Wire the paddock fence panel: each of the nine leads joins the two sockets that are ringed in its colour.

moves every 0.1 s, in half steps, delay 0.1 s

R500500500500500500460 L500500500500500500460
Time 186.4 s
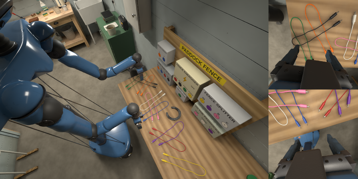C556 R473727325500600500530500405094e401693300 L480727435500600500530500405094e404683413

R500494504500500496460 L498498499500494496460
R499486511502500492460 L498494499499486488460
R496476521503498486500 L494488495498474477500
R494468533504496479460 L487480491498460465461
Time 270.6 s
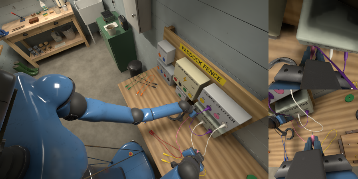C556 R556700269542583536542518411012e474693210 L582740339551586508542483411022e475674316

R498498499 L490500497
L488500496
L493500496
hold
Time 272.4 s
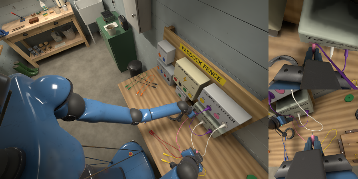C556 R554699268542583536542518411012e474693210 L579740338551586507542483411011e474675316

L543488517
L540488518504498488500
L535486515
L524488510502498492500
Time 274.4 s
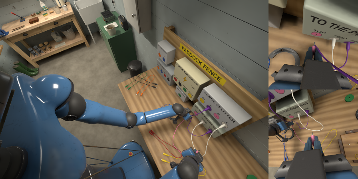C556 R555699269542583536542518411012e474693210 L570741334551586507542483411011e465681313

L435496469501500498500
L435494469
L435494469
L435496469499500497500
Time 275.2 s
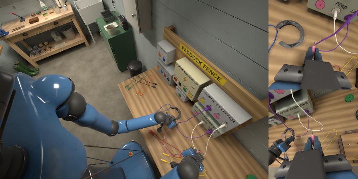C556 R556699269542583536542518411012e474693210 L540739320553585508542482411011e430693304

L441494470
L464496482
L488500494
hold
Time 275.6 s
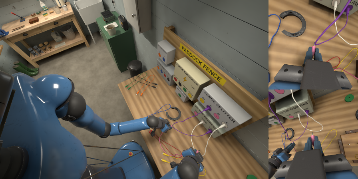C556 R555699269542583536542518411012e474693210 L532738315554584508541482411011e421694303

hold
hold
hold
L490500497
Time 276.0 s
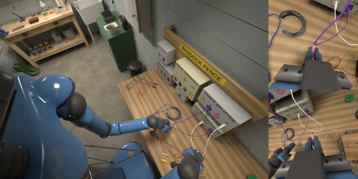C556 R556700269542583536542518411012e474693210 L532739316553584508541482411011e421694303

L480500494
L467502490499500502500
L457504492
L453504505499500502500
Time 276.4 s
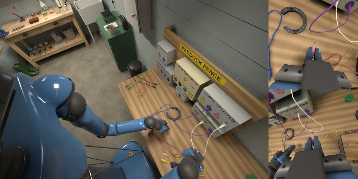C556 R556699269542583536542518411012e474693210 L527739314553585508542482411011e417694302

L457502523499500502500
L469500543
L488500559
L511500566
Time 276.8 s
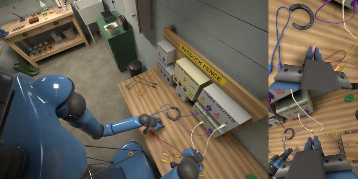C556 R555699269542583536542518411012e474693210 L519739321552585507542482411011e410693301

L534500566
L555498559
L569498551
L577500543
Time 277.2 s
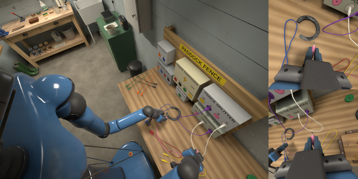C556 R556699269542583536542518411012e474693210 L527739334552585507542482411011e420694302

L579500538
L579498526
L575498516
L572500500
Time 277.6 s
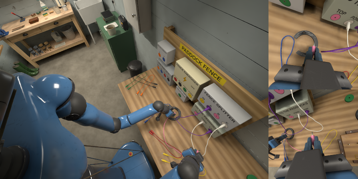C556 R556699269542583536542518411012e474693210 L545740342552585507542482411011e437692309

L569500488
L565500477
L561500473
L552500473
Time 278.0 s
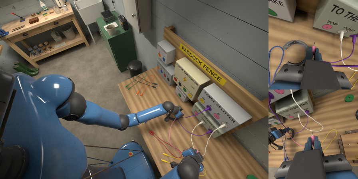C556 R556699269542583536542518411012e474693210 L560740339552585507542482411011e451688312

L542500474
L529500479
L516498486500500500500
L506498492
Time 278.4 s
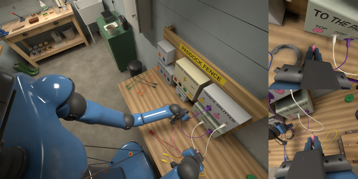C556 R556699269542583536542518411012e474693210 L568740334552585507542482411011e460684312

hold
hold
hold
hold
hold
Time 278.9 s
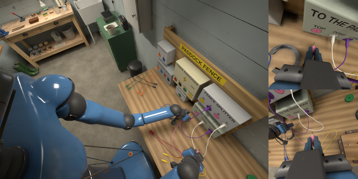C556 R556699269542583536542518411012e474693210 L569740333552585507542482411011e460684311

L502500501
L511502505
L522504509499500502500
L529502513
L535500515
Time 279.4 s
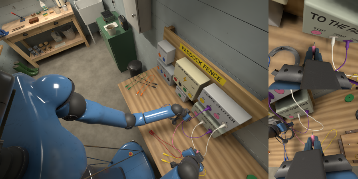C556 R555699269542583536542518411012e474693210 L571741334551586507542482411011e464682312

L529500515
L520498510
L515498505
L512498504
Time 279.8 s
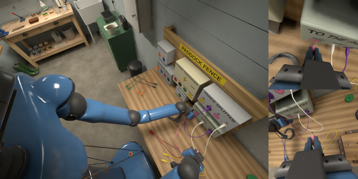C556 R556700269542583536542518411012e474693210 L577741337551586507542482411011e471678315

L505498503
hold
hold
L509496505503500499500
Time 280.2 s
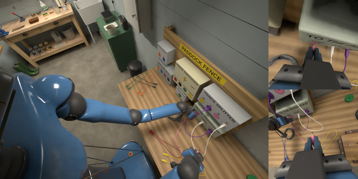C556 R556699269542583536542518411012e474693210 L579741338551586507542482411011e472676315

L516496508502500496500
L520494510
L522492509502498496500
L528490512504498493500
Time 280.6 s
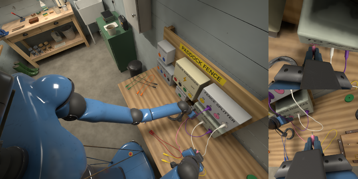C556 R555699269542583536542518411012e474693210 L580741338551586507541482411011e475674316

L531490514
L529490515
L523490512
L514492507503498495500
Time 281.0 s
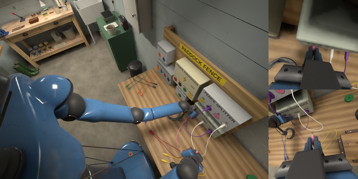C556 R555699268542583536542518411012e474693210 L582741339551586507542483411011e477672316

L505496503502500496500
L505496503
L505496503
hold
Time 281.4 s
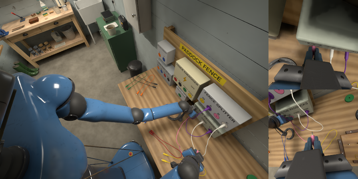C556 R556699269542583536542518411012e474693210 L582741339551586507542483411011e476674316

L505496503501498498500
hold
L505496503
L500500500500500500500
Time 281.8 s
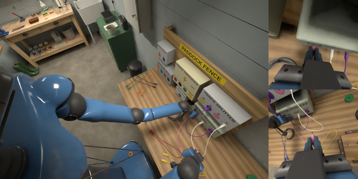C556 R556699269542583536542518411012e474693210 L582741339551586508542483411011e476674316

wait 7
L500500500500500500519
hold
hold
hold
hold
hold
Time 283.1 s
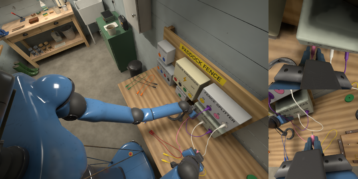C556 R556699269542583536542518411012e474693210 L582741339551586508542483411030e476674316

hold
R502498505 L498492499
R504496513501500498500 L494484499501500498500
R510494525 L485474499
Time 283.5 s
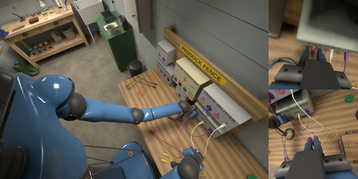C556 R556699270542583536542518411012e475693210 L581740339551586508542483411030e475674316

R515490537502498496500 L471462494
R519488546 L460456491500500496500
R522488554504498497500 L450458484502500492500
R526484563504498497500 L441462479503502490500
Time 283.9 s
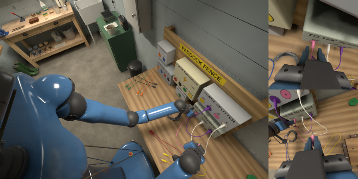C556 R560698278544582538543518411012e479692214 L574732337554584508541482411030e467680314

R530482569502498496500 L434466475502502487500
R533484571501498498500 L423466474503502486500
R538490571499498502500 L417462473504502488500
R540492563499500502500 L411456477503502490500
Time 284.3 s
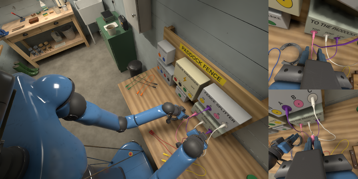C556 R567694293544581539544518412012e488689224 L559724332561579509538481410030e449689309

R537492555499502502500 L403450480
R533494546498502504500 L397444486502500501500
R528496537 L395440491502498505500
R523498525497502501500 L400446498499498511500
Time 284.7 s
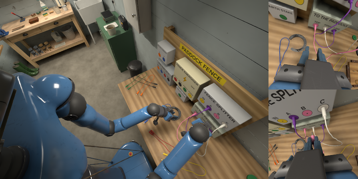C556 R575693305542583537543518412012e498683234 L538712328563577510538481409030e429693305

R516500517497502501500 L411456504497496519500
R511500510 L431470508497496523500
L459486506496498521500
L482496504497500514500
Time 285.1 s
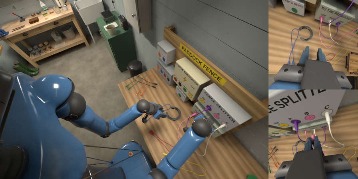C556 R578693308542583536542517411012e501680238 L520703329552585510542485410030e422694303

hold
hold
hold
hold
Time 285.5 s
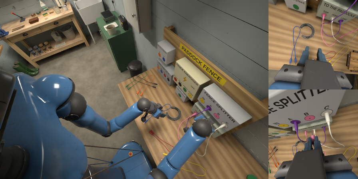C556 R578693308542583536542517411012e501680238 L519703329549587509542486411030e425694304

hold
R520498510499500502500
R538498517
R543498517
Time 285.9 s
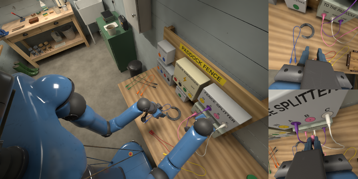C556 R582693310541584536542517411012e504678240 L519703329549587509542486411030e425694304

R538500517502502501500
R529498513
R521498508 L498498499
R513498505
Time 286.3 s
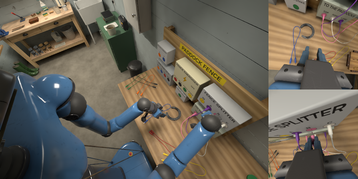C556 R589693313541584536541518411012e509674243 L519703329549587509542486411030e425694304

R511498505
hold
hold
hold
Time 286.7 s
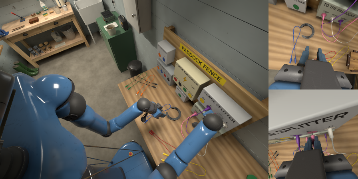C556 R590693314541584536541518411012e510673244 L519703329549587509542486411030e425694304

R508500502501500498500
R515500505
R521500508501500498500
R522500509500502496500
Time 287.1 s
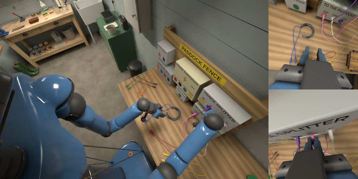C556 R592693315541584536542518411012e511672244 L518703329549587509542486411030e425694304

R527498509
R530498511503502495500
R527498509
R523498507
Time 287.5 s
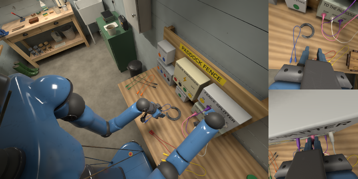C556 R593693315542584535541517411012e512671245 L518703328549587509542486411030e425694304

R516498504502500496500
R506498501501500498500
hold
R506498501
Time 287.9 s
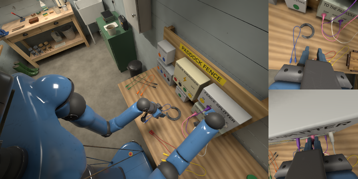C556 R593693315542584535542517411012e512671245 L519703329549587509542486411030e425694304

hold
hold
R502500501500500500500
hold
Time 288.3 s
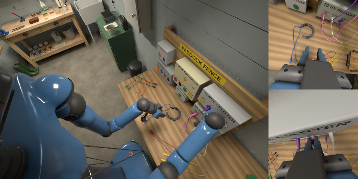C556 R593693315542584536542517411012e512671245 L519703329549587509542486411030e425694304

hold
hold
R500500500
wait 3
R500500500500500500518
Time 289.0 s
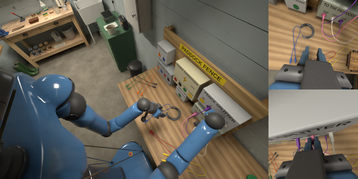C556 R593693315542584536542517411012e512671245 L519703329549587509542486411030e425694304

hold
hold
hold
hold
hold
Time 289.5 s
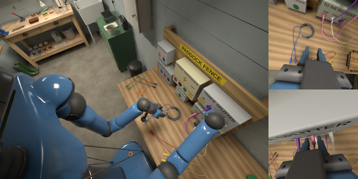C556 R593693315542584536542517411030e512671245 L519703329549587509542486411030e425694304

hold
R497490496 L498500499496496500500
R493480492501502498500 L497500496487490498500
R480468483502500496500 L493500492479482496500
R460454473502498496505 L488502487473476495512
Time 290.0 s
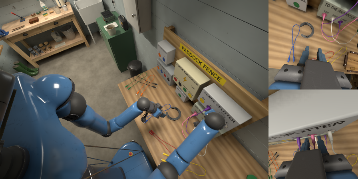C556 R592691314543583536541517411030e511672244 L519703328549587506547480414030e425694304

R441456466504496493500 L485504481464472495500
R426468460506490488500 L480504477457468496500
R412486453501480485500 L475502469453464499500
R401502443494472481500 L469504460451464500500
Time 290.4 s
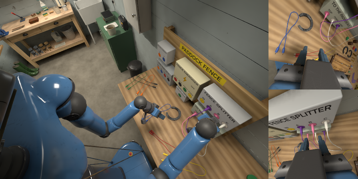C556 R575682305546578542550516415035e500682236 L514704323552585491566454441042e419694302

R397522438486460479500 L466506456449464503500
R394538435475448478500 L464508452449466508500
R398552435467438481500 L462508451448466509500
R404564438460432482500 L462510451448466514500
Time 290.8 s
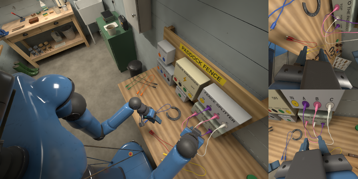C556 R556688292544577546575497434035e486690224 L507706314553581475578442476042e413693299

R410572439458428485500 L465510455449468517500
R415578441458426490500 L466510456448468518500
R423586443458424494500 L469510460449468521500
R431588447461422498500 L473510464451470522500
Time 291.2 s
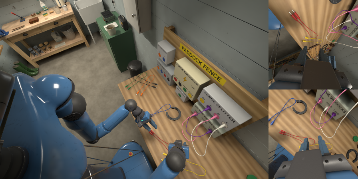C556 R537704279529587540596475486035e471693210 L500708304552574458585451519042e404692294

R435590451465422502500 L479512471451470522500
R442592455470422507500 L482512478452470523500
R451592459473420509500 L486510484458472521500
R459588466478418513500 L491508487463476519500
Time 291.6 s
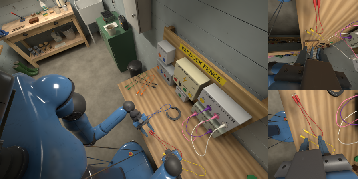C556 R522726268503597525582483555035e463694202 L495711298552564443582482554042e399690289

R466584474485420517500 L494506490469482516500
R476576481490424520500 L497504496478486511500
R486558488495438518500 L498504499487492507500
R494538495497458514500
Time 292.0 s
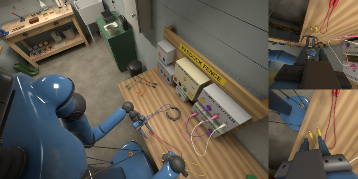C556 R516743263479597512541497591035e467694205 L494712296553558438576500565042e399690287

R499520497498476508500
R499506497501490503500 L500498500500500500500
hold
hold
